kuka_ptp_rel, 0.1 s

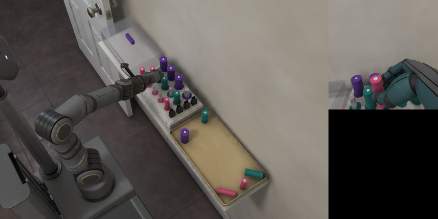R joints 16 -14 38 132 88 0 -18, 465 201 159, 37 65 -66, 89 -46 4, 15, tips 12 25 105, 17 53 105, 3 53 106. Torso joints 478. Base. Camera 12 -651 1347, 28 48 -83, 83 -56 -4

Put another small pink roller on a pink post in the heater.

PTP_REL {A1 -0.62, A2 1.25, A3 0.30, A4 0.43, A5 -4.41, A6 -1.66, A7 4.92}
GRIP(0.0)
